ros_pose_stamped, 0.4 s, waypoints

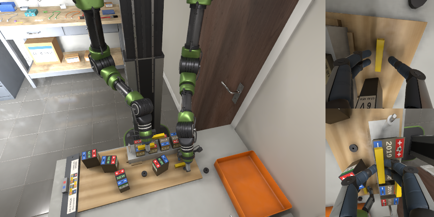R 408 -94 139, -5 0 -100, -100 0 5, 9, tips 0 -12 144, 12 14 146, -12 14 146. L 504 86 43, -5 0 -100, 100 0 -5, 38, tips 0 28 145, 12 -27 146, -12 -27 147. Base. Camera 852 -163 901, -65 21 -73, 27 96 4
right_pose: {position: {x: 0.4082, y: -0.0945, z: 0.1389}, orientation: {x: 0.707, y: -0.707, z: -0.020, w: 0.019}}
right_gripper: {position: 0.0088}
right_thumb: {thumb_x: 0.0000, thumb_y: -0.0118, thumb_z: 0.1437}
right_index: {index_x: 0.0115, index_y: 0.0140, index_z: 0.1461}
right_middle: {middle_x: -0.0115, middle_y: 0.0141, middle_z: 0.1462}
left_pose: {position: {x: 0.5043, y: 0.0856, z: 0.0435}, orientation: {x: -0.707, y: -0.706, z: 0.019, w: 0.018}}
left_gripper: {position: 0.0381}
left_thumb: {thumb_x: 0.0000, thumb_y: 0.0280, thumb_z: 0.1454}
left_index: {index_x: 0.0115, index_y: -0.0270, index_z: 0.1463}
left_middle: {middle_x: -0.0115, middle_y: -0.0274, middle_z: 0.1466}
base: {forward: 0.0000, left: 0.0000, turn_left: 0.000}

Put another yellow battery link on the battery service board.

right_pose: {position: {x: 0.4116, y: -0.1032, z: 0.1653}, orientation: {x: 0.704, y: -0.710, z: -0.019, w: 0.018}}
right_gripper: {position: 0.0000}
right_thumb: {thumb_x: 0.0000, thumb_y: 0.0245, thumb_z: 0.1182}
right_index: {index_x: 0.0115, index_y: -0.0174, index_z: 0.1279}
right_middle: {middle_x: -0.0115, middle_y: -0.0183, middle_z: 0.1278}
left_pose: {position: {x: 0.4830, y: 0.0707, z: 0.1375}, orientation: {x: -0.708, y: -0.706, z: 0.018, w: 0.019}}
left_gripper: {position: 0.0388}
left_thumb: {thumb_x: 0.0000, thumb_y: 0.0279, thumb_z: 0.1451}
left_index: {index_x: 0.0115, index_y: -0.0277, index_z: 0.1462}
left_middle: {middle_x: -0.0115, middle_y: -0.0276, middle_z: 0.1465}
base: {forward: 0.0002, left: 0.0000, turn_left: 0.000}
